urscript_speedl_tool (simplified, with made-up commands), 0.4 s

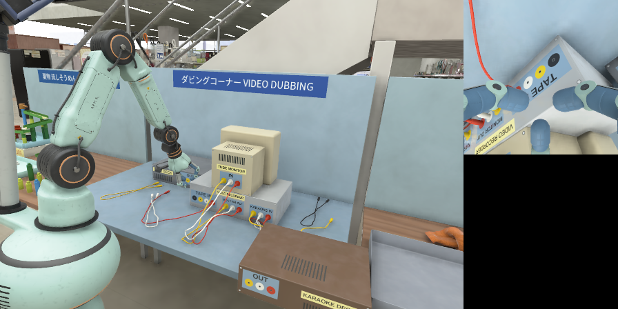R -174 473 1118, 28 91 31, 17 -36 92, 25, tips 0 -20 133, 18 10 133, -18 10 133. Base. Camera 622, 1 29 96, 100 -4 0

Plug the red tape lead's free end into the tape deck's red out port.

speedl(in_tool([0.228, 0.117, 0.038, 0.32, 0.36, -0.14]), a=5)
rq_move(210)
set_thumb([0.000, 0.000, 0.000])
set_index([0.000, 0.000, 0.000])
set_middle([0.000, 0.000, 0.000])
set_base([0.000, 0.000, 0.000])
